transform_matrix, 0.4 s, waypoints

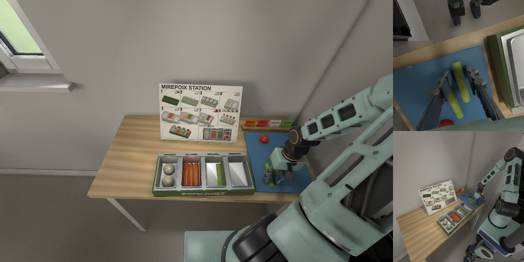R 330 -203 906, -1 1 -100, 8 100 1, 36. Base. Camera -1 134 1579, 67 -1 -74, -1 -100 0
matrix: -0.997 0.076 -0.006 0.330 0.076 0.997 0.008 -0.203 0.006 0.008 -1.000 0.906; gripper: 0.036
base: 0.000 0.000 0.000

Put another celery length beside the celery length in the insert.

matrix: -0.997 0.076 -0.003 0.330 0.076 0.997 0.005 -0.203 0.004 0.005 -1.000 0.896
